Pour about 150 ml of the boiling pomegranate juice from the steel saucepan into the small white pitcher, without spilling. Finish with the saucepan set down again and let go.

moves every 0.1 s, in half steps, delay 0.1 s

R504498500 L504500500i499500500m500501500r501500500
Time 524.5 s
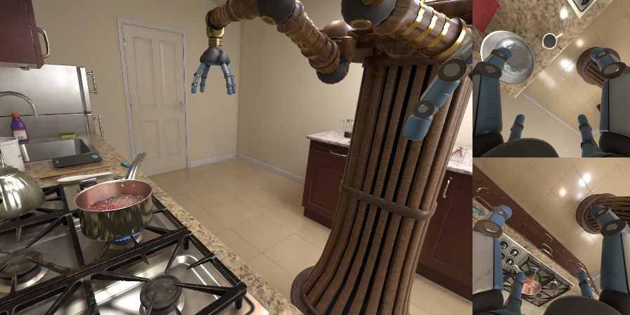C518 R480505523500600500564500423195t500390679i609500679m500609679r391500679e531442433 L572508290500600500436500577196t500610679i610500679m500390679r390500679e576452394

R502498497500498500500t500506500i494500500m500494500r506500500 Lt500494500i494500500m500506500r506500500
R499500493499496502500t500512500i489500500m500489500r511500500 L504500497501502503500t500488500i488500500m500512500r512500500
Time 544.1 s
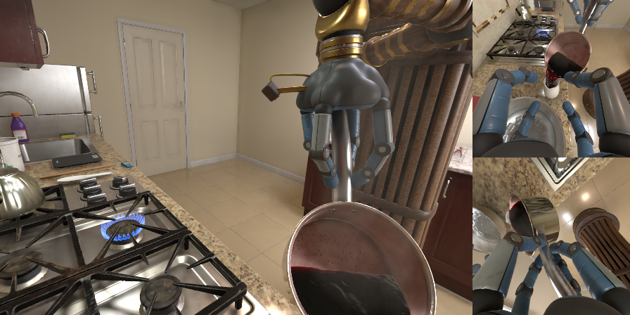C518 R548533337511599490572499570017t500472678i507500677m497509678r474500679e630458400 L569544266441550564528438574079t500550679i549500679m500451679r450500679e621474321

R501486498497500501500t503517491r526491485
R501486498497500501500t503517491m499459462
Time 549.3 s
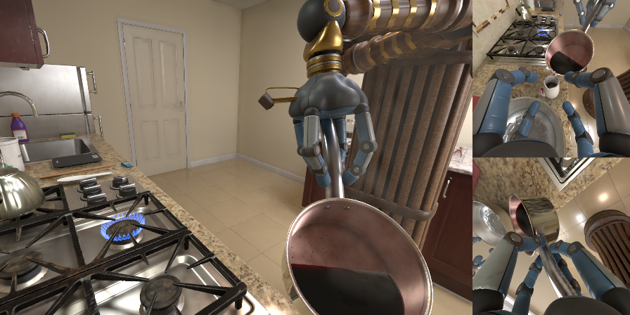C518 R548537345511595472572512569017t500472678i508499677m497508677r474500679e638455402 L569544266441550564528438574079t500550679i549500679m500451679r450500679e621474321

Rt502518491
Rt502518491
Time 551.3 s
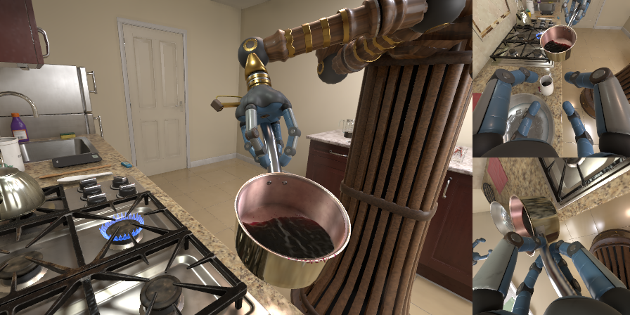C518 R522539371515583446560536571017t500472678i508499677m498509678r474501679e615452399 L582530264441549564528439574079t500550679i549500679m500451679r450500679e626461319

R418516562478498499500t502518491e378522501 L522474501e525496489
R417518559480500498500t502518491e381524507 L517482503e518506489
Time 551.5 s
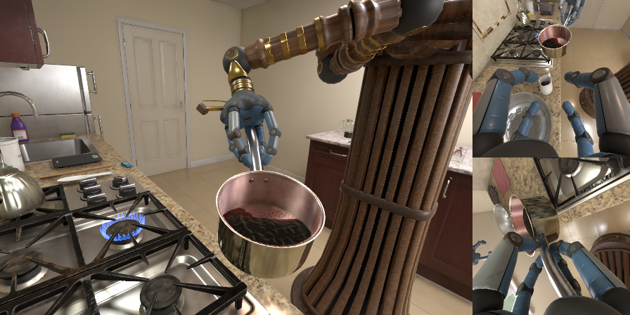C518 R513542377516580442559540570017t500472678i508499677m498509678r474501679e603454398 L585528263441550564528439574079t500550679i549500679m500451679r450500679e628458319

R413518557481502496500t502518491e382524514 L511486504e515508490
R414520555480502498500t502517491e384526520 L507492504
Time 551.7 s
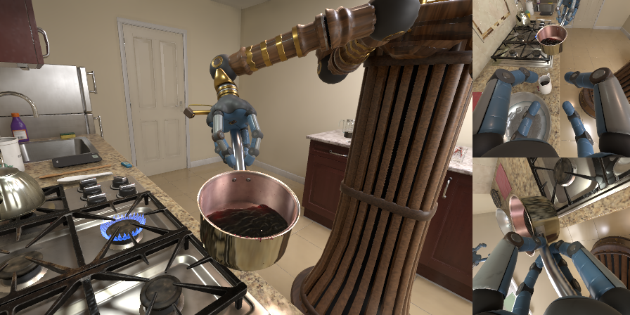C518 R504544382517578439559541569017t500472678i508499677m498509678r474501679e591457398 L587526263441550564528439574079t500550679i549500679m500451679r450500679e630456318

R414520555480502498500t502518491i460496464r524499487e388530524
R414516555480502498500t502518491e388530532 L502496505
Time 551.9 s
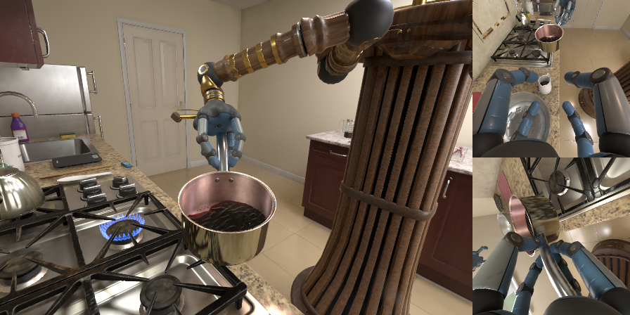C518 R494548388517575437560544568017t500472678i508499677m498509678r474501679e579460400 L587526263441550564528438574079t500550679i549500679m500451679r450500679e630455318

R416518556480502498500t502518490e388522541 L502496505
R416518556480502498500t502517490e382498556
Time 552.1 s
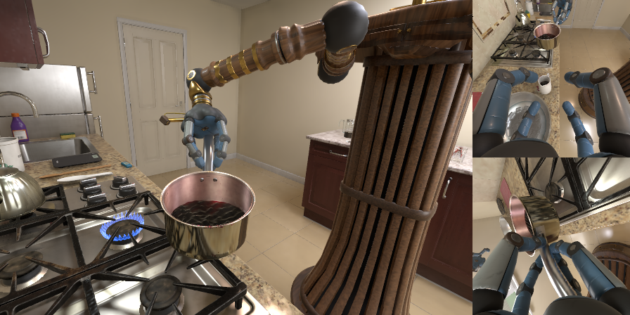C518 R484550393517573434560545566017t500472678i508499677m498509678r474501679e567464403 L587526263441550564528438574079t500550679i549500679m500451679r450500679e630455318

R415518558480502498500t502517491e385500562
R414516555480502498500t502517491e391522565
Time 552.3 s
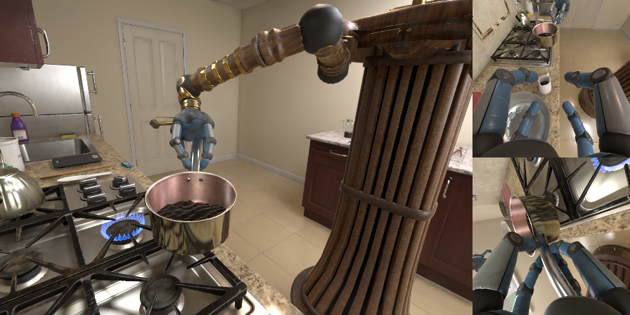C518 R475553399517571432561547564017t500472677i508499677m498509678r474501678e556464408 L587526263441550564528438574079t500550679i549500679m500451679r450500679e630456318

R414518555480502498500t502517491e401530566
R415518553482502499500t502517491e405534571
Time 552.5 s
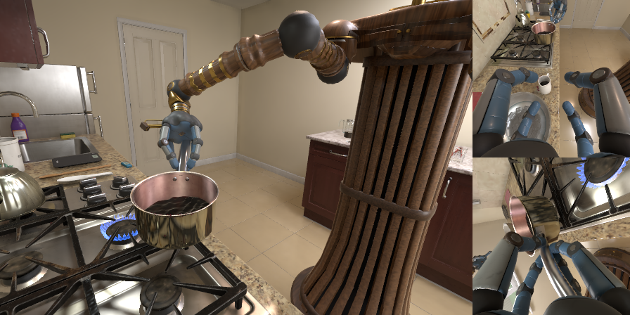C518 R465556404517569430561549562017t500472678i508499677m498509678r474501678e544466415 L587526263441550564528438574079t500550679i549500679m500451679r450500679e630456318

R415514553482502499500t502517491e412538575
R419512551t502517491e418540578
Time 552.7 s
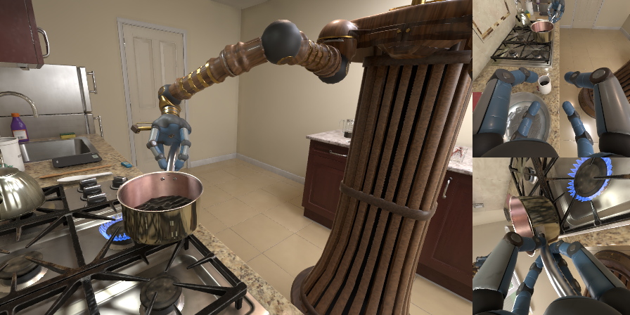C518 R455559409517567428561550561017t500472678i508499677m498509678r474501678e535470421 L587526263441550564528438574079t500550679i549500679m500451679r450500679e631456318

R421508547484502500500t502517491e424534579 Le507516492
R427506544t502517491e429528577
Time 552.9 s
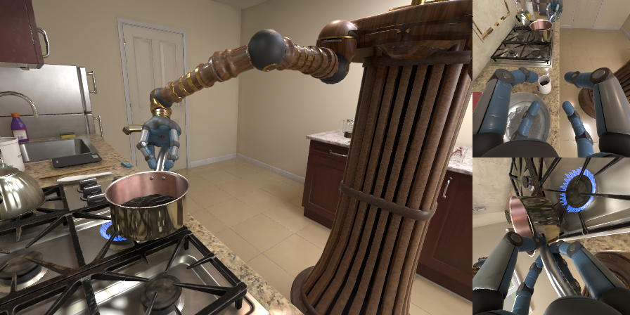C518 R446561414517566427562550560017t500472678i508499677m498509678r474501678e526474429 L587526263441550564528438574079t500550679i549500679m500451679r450500679e631456318

R432504540t502517491e437528580
R437502536t502517491
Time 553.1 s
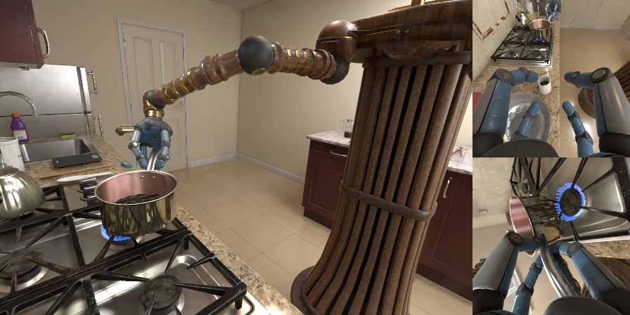C518 R438563419517565426562551560017t500472678i508499677m498509678r474501678e519477437 L587526263441550564528438574079t500550679i549500679m500451679r450500679e631456318

R440500533t502517491
R447500530t502517491
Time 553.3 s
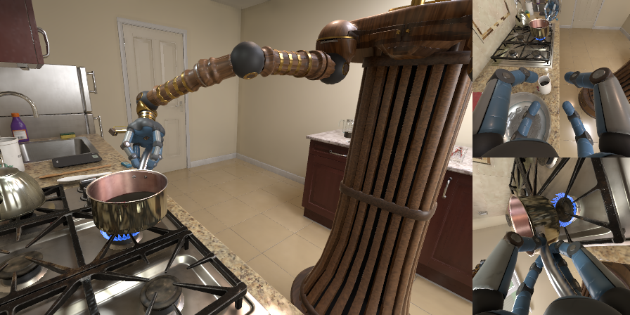C518 R430564423517565426562551560017t500472678i508499677m498509678r474501678e514479444 L587525263441550564528438574079t500550679i549500679m500451679r450500679e631456318

R451500526t502517491
R462506520t502517491
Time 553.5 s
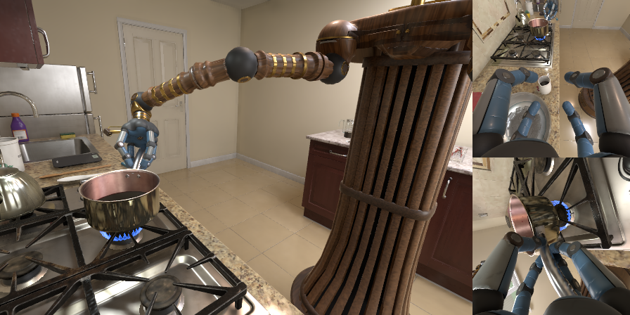C518 R424565426517565426562551560017t500472678i508499677m498509678r474501678e509482451 L587526263441550564528438574079t500550679i549500679m500451679r450500679e631456318

R476516514t502517491
R490524506t502518491
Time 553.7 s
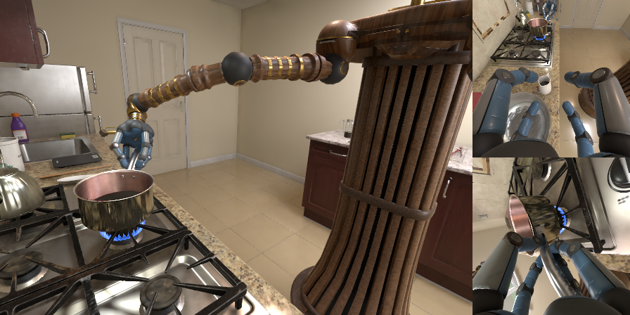C518 R420567428517565426562551560017t500472678i508499677m498509678r474501678e506485458 L587525263441550564528438574079t500550679i549500679m500451679r450500679e631456318

R500522500t502517491
R504520500t502518491
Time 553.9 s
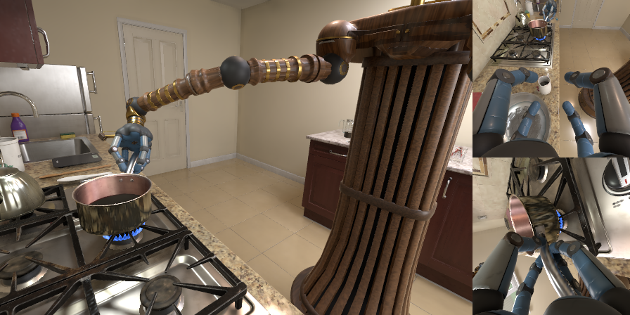C518 R419570428517565426562551559017t500472678i508499677m498509678r474501678e504488461 L587525263441550564528438574079t500550679i549500679m500451679r450500679e631456318

R506514501t502517491
R505508503t502518491
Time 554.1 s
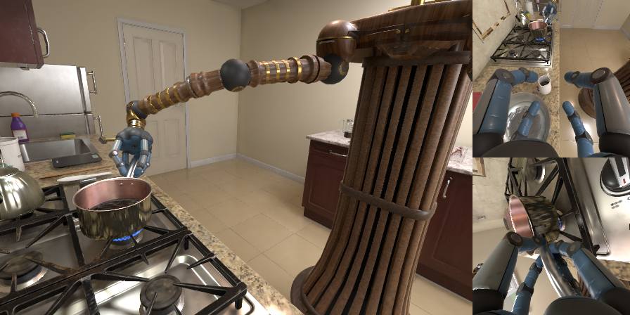C518 R419573428517565426562552559017t500472678i508499677m498509678r474501678e504490462 L587525263441550564528438574079t500550679i549500679m500451679r450500679e631456318

R505506503t502518491
R503502502t502518491i461495464m503460464
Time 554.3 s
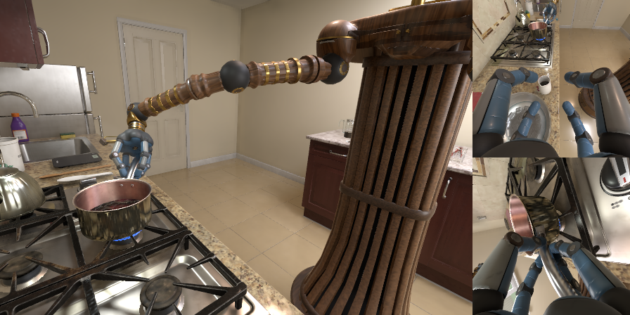C518 R419574428517564425562552558017t500472678i508499677m498509677r474501679e504492463 L587525263441550564528438574079t500550679i549500679m500451679r450500679e631456318

Rt502518490
R503496502t502518490
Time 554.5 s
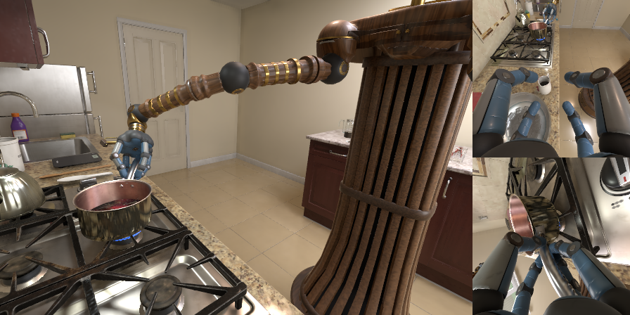C518 R419575428517563424562553558017t500472678i508499677m497509677r474501679e504492464 L587525263441550564528438574079t500550679i549500679m500451679r450500679e631456318

Rt502518490
Rt502518491
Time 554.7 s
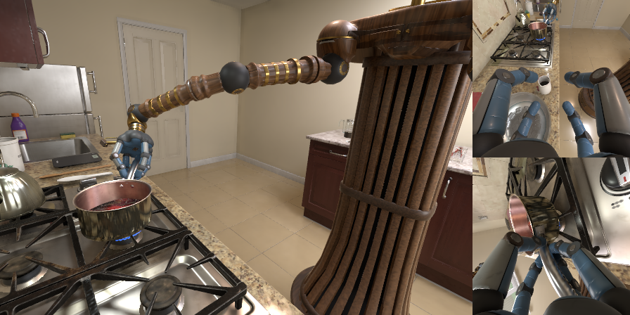C518 R419575428517563424562553558017t500472678i508499677m497508677r474501679e504493464 L587525263441550564528438574079t500550679i549500679m500451679r450500679e631456318

R503492502491500500500t502518491m504460464
Rt502518491
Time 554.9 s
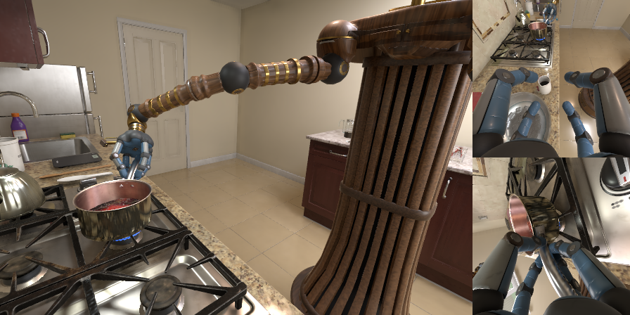C518 R419575428517563424562553558017t500472678i508499677m498508677r474501679e504493464 L587526263441550564528438574079t500550679i549500679m500451679r450500679e631456318

Rt502518491
Rt502518491
